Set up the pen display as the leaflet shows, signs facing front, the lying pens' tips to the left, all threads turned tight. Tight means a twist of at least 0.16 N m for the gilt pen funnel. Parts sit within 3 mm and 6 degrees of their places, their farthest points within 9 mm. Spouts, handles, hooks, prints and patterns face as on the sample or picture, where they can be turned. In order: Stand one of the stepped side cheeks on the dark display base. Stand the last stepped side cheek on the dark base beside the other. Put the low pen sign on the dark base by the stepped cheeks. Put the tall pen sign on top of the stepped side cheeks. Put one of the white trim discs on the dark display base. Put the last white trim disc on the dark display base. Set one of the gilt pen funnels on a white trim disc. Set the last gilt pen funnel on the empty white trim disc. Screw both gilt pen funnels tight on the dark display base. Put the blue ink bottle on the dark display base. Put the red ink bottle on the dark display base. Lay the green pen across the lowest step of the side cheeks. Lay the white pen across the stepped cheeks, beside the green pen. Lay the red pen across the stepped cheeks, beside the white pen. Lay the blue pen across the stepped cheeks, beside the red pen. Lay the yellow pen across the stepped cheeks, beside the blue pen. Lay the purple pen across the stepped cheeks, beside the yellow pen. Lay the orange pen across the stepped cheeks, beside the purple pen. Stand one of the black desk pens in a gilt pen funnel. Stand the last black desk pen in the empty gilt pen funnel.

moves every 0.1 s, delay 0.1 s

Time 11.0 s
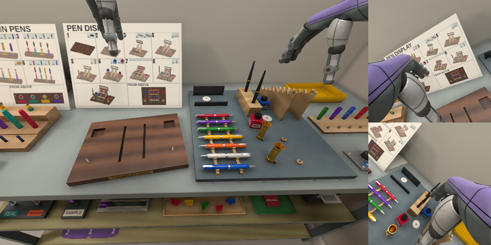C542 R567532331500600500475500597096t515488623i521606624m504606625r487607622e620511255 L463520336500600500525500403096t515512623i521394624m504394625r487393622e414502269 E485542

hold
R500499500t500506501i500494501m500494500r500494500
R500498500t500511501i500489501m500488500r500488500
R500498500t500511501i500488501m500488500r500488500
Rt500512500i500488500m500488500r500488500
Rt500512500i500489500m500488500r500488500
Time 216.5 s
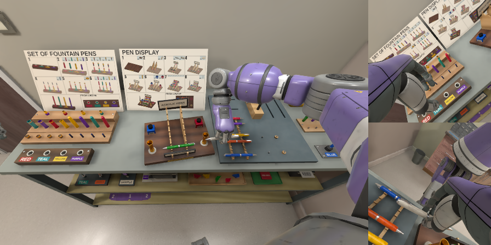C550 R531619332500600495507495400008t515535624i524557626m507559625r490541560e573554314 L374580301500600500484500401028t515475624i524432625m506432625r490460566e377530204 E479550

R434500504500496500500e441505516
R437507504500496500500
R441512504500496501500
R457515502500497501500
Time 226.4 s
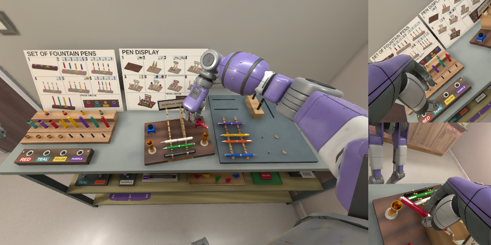C550 R508613347502600505447505416008t515536625i524559626m506558626r490541559e565558315 L375580301500600500484500401028t515475624i524432625m506432625r490460566e377530204 E479550

R466509483500450499500
R468516484500454499500
R477517489500467500500
R488516495500481500500
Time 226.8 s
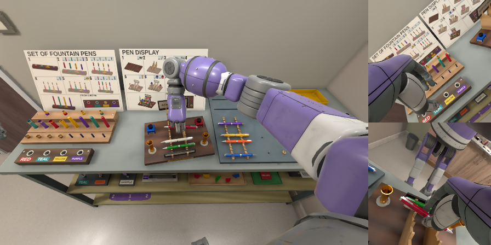C550 R495618341500600505508505400008t515536625i524559626m506558626r490541559e543559318 L375580301500600500484500401028t515475624i524432625m506432625r490460566e377530204 E479550

R496511498500492500500
hold
R500501500501500500500
R500500500
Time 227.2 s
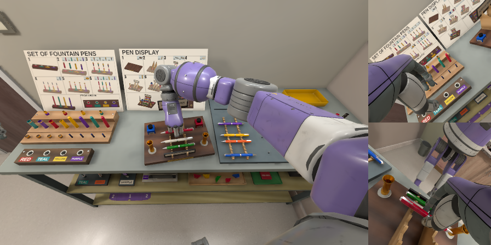C550 R493621341499600505516505401008t515536625i524559626m506558626r490541559e540559317 L374580301500600500484500401028t515475624i524432625m506432625r490460566e377530204 E479550

hold
hold
R499503500500499501500
R499508500500498502500
R499510500499498502500
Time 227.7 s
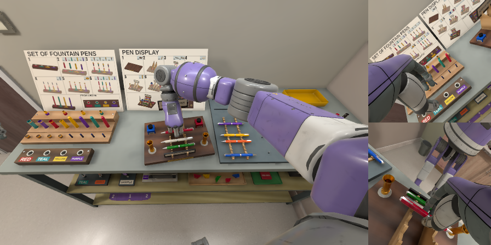C550 R493622341498600506517506402008t515536625i524559626m506558626r490541559e540560317 L374580301500600500484500401028t515475624i524432625m506432625r490460566e377530204 E479550

R500508500499498502500
R500507500
R500506500
R499504500
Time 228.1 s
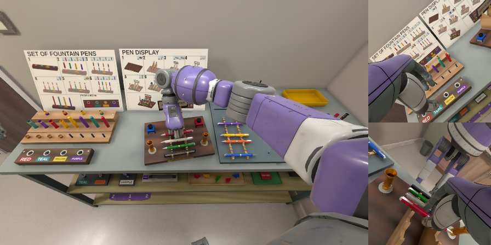C550 R493626341496600505519505402008t515536625i524559626m506558626r490541559e539561316 L374580301500600500484500401028t515475624i524432625m506432625r490460566e377530204 E479550

hold
hold
Rt500505499r500501500
Rt500502499i500499499m500498499
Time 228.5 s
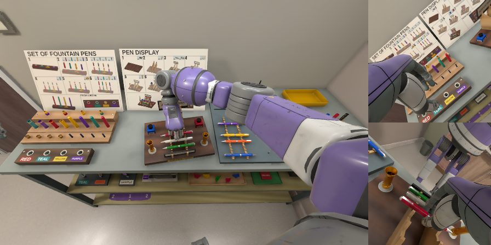C550 R493626341496600505519505402008t515536625i524559626m506558626r490541559e539561316 L374580301500600500484500401028t515475624i524432625m506432625r490460566e377530204 E479550

Rt500499500i500501500m500501500r500499500
Rt500499500r500499500
Rt500498500i500502500m500502500
Rt500498500i500502500m500502500
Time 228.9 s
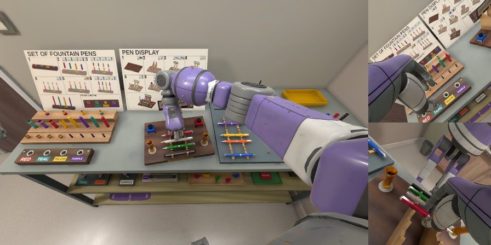C550 R493626341496600505518505402011t515534625i524561626m506560626r490541559e539561316 L374580301500600500484500401028t515475624i524432625m506432625r490460566e377530204 E479550

Rt500497500i500503500m500503500
hold
Rt500498500i500501500r500500501
Rm500502500
hold
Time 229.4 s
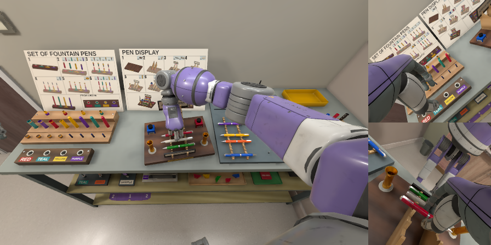C550 R493626341496600505518505402017t515531625i524563626m506562626r490541560e539561316 L374580301500600500484500401028t515475624i524432625m506432625r490460566e377530204 E479550

R500494499
R500487499t500499500i500501500m500503500
R491483493500503499500t500494500i500506500m500507500r500500503
R479485484499506499500i500505500m500505500r500500504e494496501
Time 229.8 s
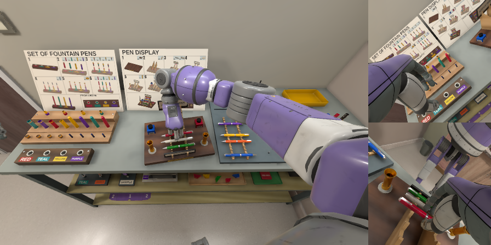C550 R492623340496600505518506402019t515530625i524564626m506565626r490541560e540560317 L374580301500600500484500401028t515475624i524432625m506432625r490460566e377530204 E479550

R464494474497509499500r500500504e483501498
R456503469496511498500r500500503
R460509472497509498500
R473508481498506499500
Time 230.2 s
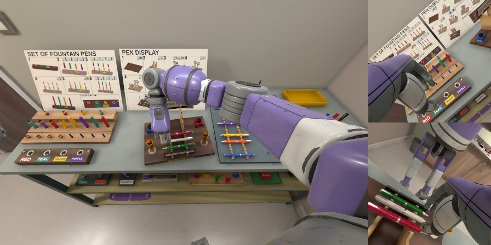C550 R477621329499600501505501400028t515525625i524568626m506569626r490541565e531562315 L374580301500600500484500401028t515475624i524432625m506432625r490460566e377530204 E479550

R487506490499504500500r500500501
R496503497
hold
hold
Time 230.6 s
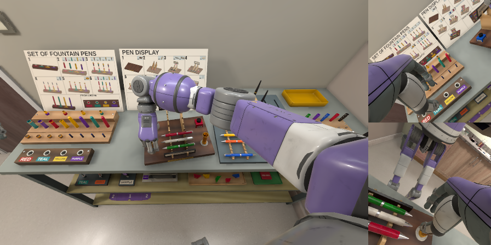C550 R472623326500600500500500400028t515525625i524568626m506569626r490541566e528563314 L374580301500600500484500401028t515475624i524432625m506432625r490460566e377530204 E479550

R500505500
R500510500
R501512500
R501512500
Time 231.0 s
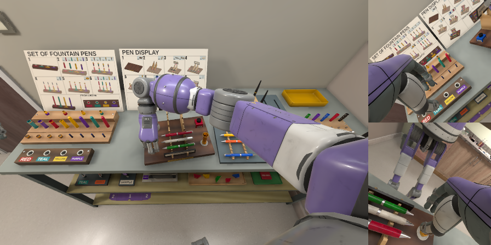C550 R472626326500600500500500400029t515525625i524568626m506569626r490541566e528564313 L374580301500600500484500401028t515475624i524432625m506432625r490460566e377530204 E479550

R502508500
R503504500
R504501501
R504500501
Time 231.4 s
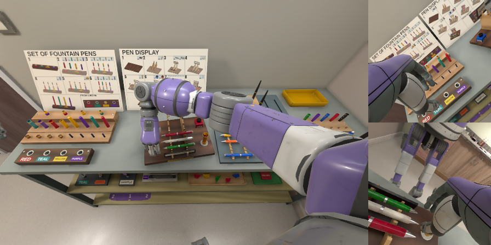C550 R473629326500600500500500400029t515525625i524568626m506569626r490541566e528565313 L374580301500600500484500401028t515475624i524432625m506432625r490460566e377530204 E479550

R504500501
R504500501
hold
hold
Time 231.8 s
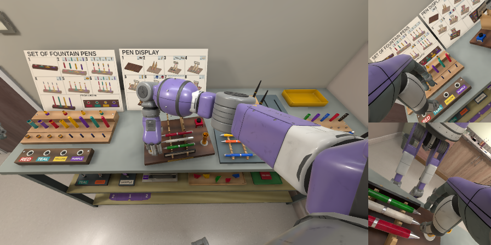C550 R475629326500600500500500400029t515525625i524568626m506569626r490541566e530566313 L374580301500600500484500401028t515475624i524432625m506432625r490460566e377530204 E479550

hold
R498496499
R499491498t500504500i500496500m500496500
R516485498t500507499i500496499m500497499
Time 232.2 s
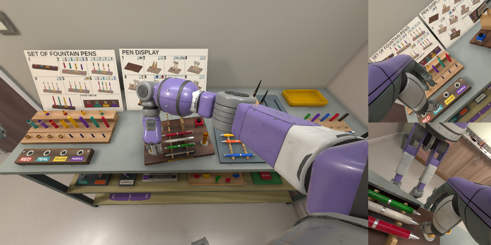C550 R475627326500600500501500400027t515526625i524568626m506568626r490541566e530565313 L374580301500600500484500401028t515475624i524432625m506432625r490460566e377530204 E479550

R538483498501500500500t501517496i499492498m499492497r500500498
R557488497t500501500i500499500m500498500r500499500e563498505
R564495496e566497499
R568501496500500500500r500500501e566496493
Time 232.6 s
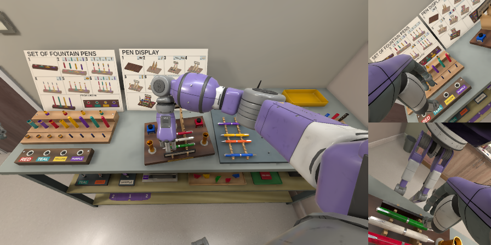C550 R496622325500600502501502400016t515532624i524564625m506564625r490540566e554564314 L374580301500600500484500401028t515475624i524432625m506432625r490460566e377530204 E479550

R567505496501500500500
R569507497t500499500
R567509497
R568510496500500499500
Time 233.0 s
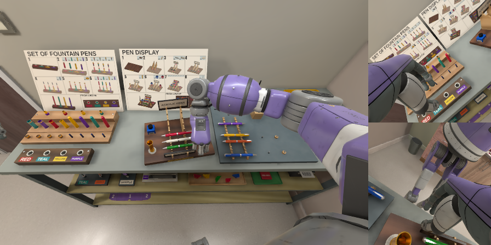C550 R528625323499600503500503400020t515529625i524564625m506564626r490540566e579562308 L374580301500600500484500401028t515475624i524432625m506432625r490460566e377530204 E479550

R567511496501500499500
R565512496
R558512497501500500500
R544509498
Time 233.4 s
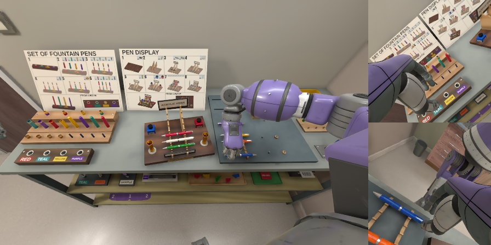C550 R554630321500600505500505400020t515529625i524564625m506564626r490540566e596556298 L374580301500600500484500401028t515475624i524432625m506432625r490460566e377530204 E479550

R528505499
R513503499
R504501500
hold
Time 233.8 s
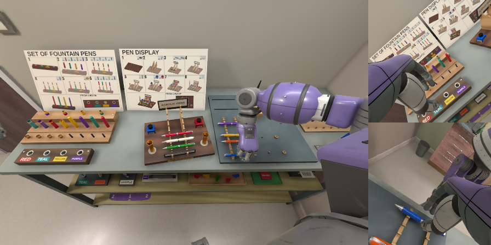C550 R559631321500600505500505400020t515529625i524564625m506564626r490540566e600554295 L374580301500600500484500401028t515475624i524432625m506432625r490460566e377530204 E479550

hold
R499507500500501500500
R499514500
R499518500
R499517501t500503500i500497500m500497500e494505503
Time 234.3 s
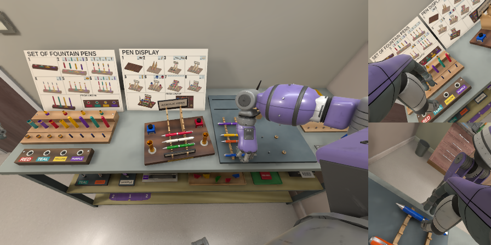C550 R559635321500600505499505400020t515529625i524564625m506564626r490540566e599556295 L374580301500600500484500401028t515475624i524432625m506432625r490460566e377530204 E479550

R500510501t500506500i500495500m500494500
Ri500494500
Rt500505500i500494500m500494500
Ri500494500m500494500
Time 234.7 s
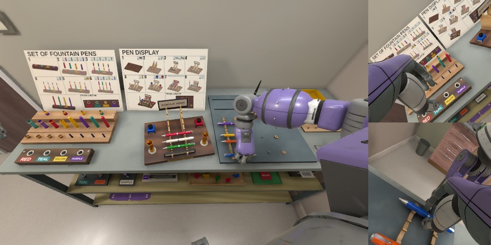C550 R559638321500600505499505400010t515534625i524559626m506559626r490540566e598557296 L374580301500600500484500401028t515475624i524432625m506432625r490460566e377530204 E479550

Rt500502499i500499499m500498499
Rt501507498i499498499m500498498r500500499
Rt501508498r500500497
Rt501508498i499497499m499497499
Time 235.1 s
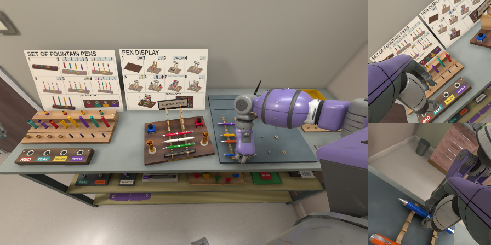C550 R559638321500600505499505400008t515535625i524558626m507558626r490540565e598556296 L374580301500600500484500401028t515475624i524432625m506432625r490460566e377530204 E479550

R499495500500501500500r500500497
R497488501500504500500r500500497
R490479504500514500500
R481474507500525500500
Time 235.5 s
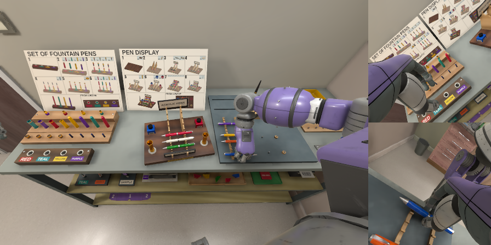C550 R558635322500600505494505400008t515535625i524558626m506558626r490540561e599555296 L374580301500600500484500401028t515475624i524432625m506432625r490460566e377530204 E479550

R470473511500537500500m500496498r500501498
R463475514500547500500
R460479515500551501500
R460483515500551501500e506493497
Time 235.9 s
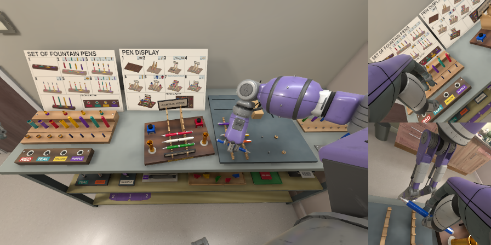C550 R542623328504600504434506425007t515535625i524558626m506557626r490541559e600552295 L374580301500600500484500401028t515475624i524432625m506432625r490460566e377530204 E479550

R460486516500552501500e506492497
R460488515500552501500
R462490514500549501500
R464493514501546501500
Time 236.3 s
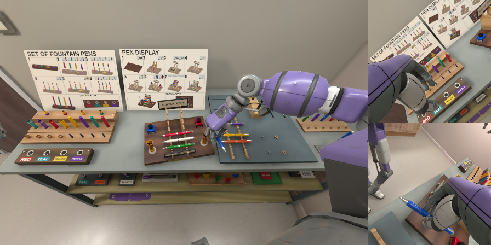C550 R528618333506600500402506482007t515535625i524558626m506557626r490541559e602550295 L374580301500600500484500401028t515475624i524432625m506432625r490460566e377530204 E479550

R466495513501543501500
R466496512501542501500t499507498m500497499e489516505
R466496513501542501500e481530504
R465498514501545501500e471539506
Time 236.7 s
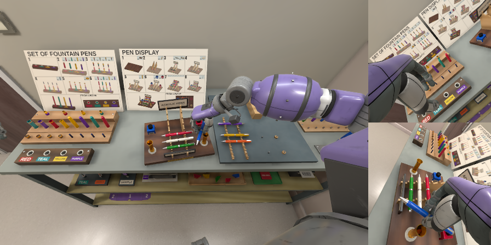C550 R514616338505600497410506542007t515535625i524558625m506557626r490541559e597557297 L375580301500600500484500401028t515475624i524432625m506432625r490460566e377530204 E479550

R463499516502549501500
R463502516502549500500
R463504515501547500500
R473506511501535500500
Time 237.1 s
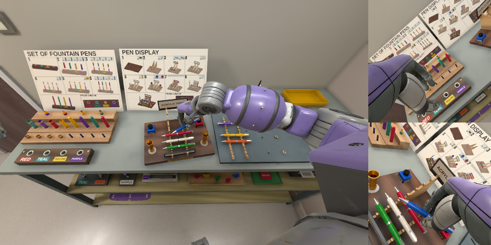C550 R498616345502600494458506590007t514535625i524558625m506558626r490541559e576574301 L374580301500600500484500401028t515475624i524432625m506432625r490460566e377530204 E479550

R483506506501522499500
R493504502501511499500
R498502501
R500501500
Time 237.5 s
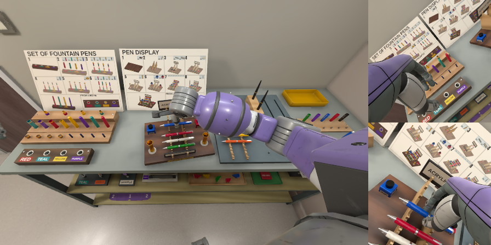C550 R492618347501600495485505599007t514535625i524558625m506558626r490541559e567578302 L375580301500600500484500401028t515475624i524432625m506432625r490460566e377530204 E479550

hold
R500501499
R500505499500499499500
R500509499501499498500
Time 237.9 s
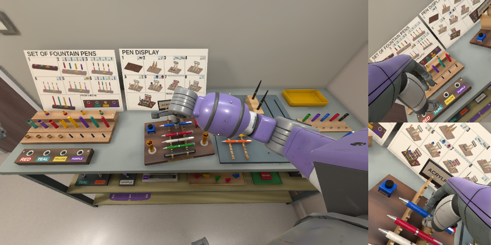C550 R492620347502600495484505599007t514535625i524558625m506558626r490541559e567578302 L374580301500600500484500401028t515475624i524432625m506432625r490460566e377530204 E479550

R499511499
R499510499500500499500
R500508500
R501506500
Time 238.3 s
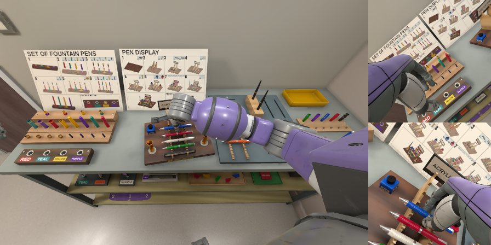C550 R492623347503600495484505599007t514535625i524558625m506558626r490541559e566580301 L375580301500600500484500401028t515475624i524432625m506432625r490460566e377530204 E479550

hold
R500501500t501507498m500496498
hold
hold
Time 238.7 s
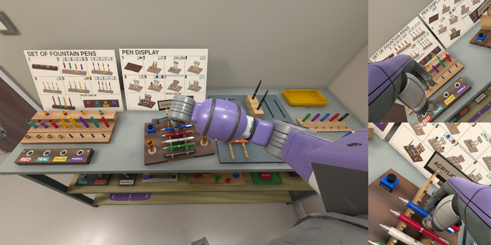C550 R492624347503600495484505599007t515535625i523558625m506557626r490541559e566580301 L375580301500600500484500401028t515475624i524432625m506432625r490460566e377530204 E479550

Rt500503499i500498499m500498499
Rt499500500i500501500m500500501
Rt500499500m500501500
Rt500499500i500502500m500502500
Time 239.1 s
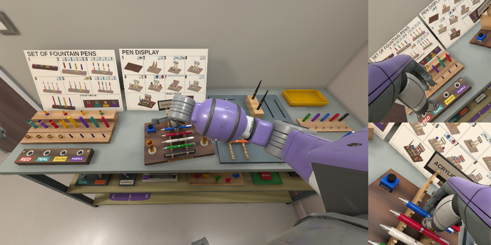C550 R492624347503600495484505599010t514534625i524559625m507558626r490541559e566580301 L374580301500600500484500401028t515475624i524432625m506432625r490460566e377530204 E479550

Rt500498500i500502500m500503500
Rt500497500i500503500m500503500
hold
Rt500497500
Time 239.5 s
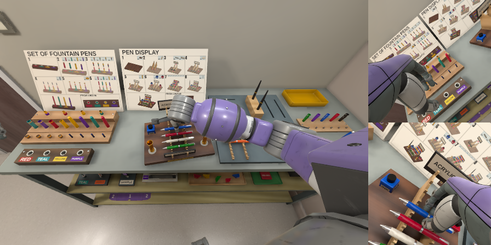C550 R492624347503600495484505599014t514532625i524561625m507561626r490541559e566580301 L374580301500600500484500401028t515475624i524432625m506432625r490460566e377530204 E479550

Rt500497500
Rt500497500
R500496500t500497500
R500489500t500497500e502494505
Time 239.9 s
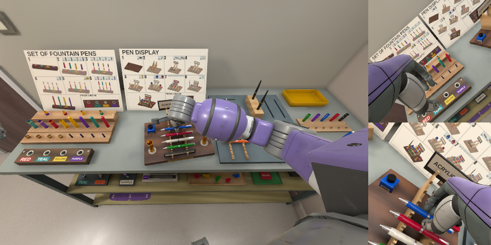C550 R492624347503600495484505599016t514531624i524562625m507562626r490541559e566580301 L374580301500600500484500401028t515475624i524432625m506432625r490460566e377530204 E479550

R507483500t500496500i500503500m500503499r500499503
R519480501499501500500t501499500r500499505
R536485502498503500500t501500500i500502500r500499505
R554495502497504500500r500500504
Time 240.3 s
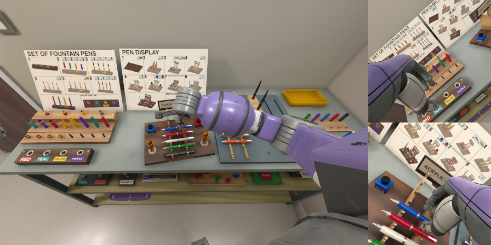C550 R500616347503600494486506599021t515528624i524564625m507564625r490540564e574575301 L375580301500600500484500401028t515475624i524432625m506432625r490460566e377530204 E479550

R565506502497504500500t500501500
R569512503497505500500e555474477
R567516502496505501500e549470477
R566519502496504501500e543468477
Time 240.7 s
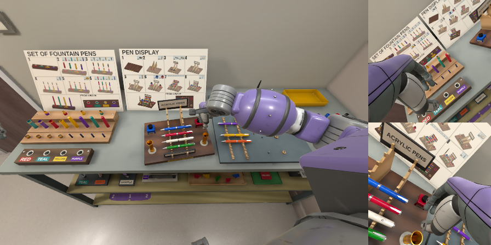C550 R528621348502599490493511599021t515529624i524564625m507565625r490540566e596565292 L374580301500600500484500401028t515475624i524432625m506432625r490460566e377530204 E479550

R564521502497504500500e535469479
R563521503498504500500
R552519502498504500500
R537514501498503500500
